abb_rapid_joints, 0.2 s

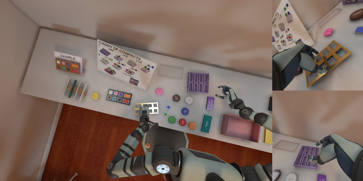R joints 128 37 27 123 1 26 -1, 507 -93 235, 10 66 -75, 99 -16 -1, 28, tips 13 11 104, 13 68 105, 5 36 63, -8 34 55. L joints 124 131 12 136 5 43 -110, 297 312 45, 10 -13 -99, -96 -28 -6, 39, tips 12 -6 106, 12 -75 105, 5 -40 73, -8 -34 62. Torso joints 826. Base. Camera 278 388 1239, 12 3 -99, 22 -98 -1
T_ROB_R: MoveAbsJ [128.2,36.9,26.9,123.4,0.9,25.8,-1.2], vmax, fine, tool0;
T_ROB_R: g_MoveTo 28.2;
T_ROB_R: Set_thumb [12.7,11.2,104.3];
T_ROB_R: Set_index [12.7,67.6,105.3];
T_ROB_R: Set_middle [5.5,36.4,62.6];
T_ROB_R: Set_ring [-8.5,34.1,55.2];
T_ROB_L: MoveAbsJ [124.0,131.3,11.5,135.9,5.1,43.4,-109.7], vmax, fine, tool0;
T_ROB_L: g_MoveTo 38.6;
T_ROB_L: Set_thumb [11.9,-6.1,105.8];
T_ROB_L: Set_index [12.5,-75.3,104.8];
T_ROB_L: Set_middle [4.7,-39.5,73.0];
T_ROB_L: Set_ring [-7.9,-33.5,62.4];
Set_torso [825.7];
Set_base [0.0,0.0,0.0];

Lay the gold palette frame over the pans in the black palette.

T_ROB_R: g_MoveTo 28.5;
T_ROB_R: Set_thumb [12.6,11.3,104.2];
T_ROB_R: Set_index [12.7,67.4,105.3];
T_ROB_R: Set_middle [5.4,36.4,62.7];
T_ROB_R: Set_ring [-8.5,34.1,55.3];
T_ROB_L: g_MoveTo 80.6;
T_ROB_L: Set_thumb [11.9,29.9,90.8];
T_ROB_L: Set_index [17.4,-107.3,91.8];
T_ROB_L: Set_middle [3.7,-107.5,93.0];
T_ROB_L: Set_ring [-11.9,-102.5,92.4];
Set_base [0.1,-0.1,0.0];
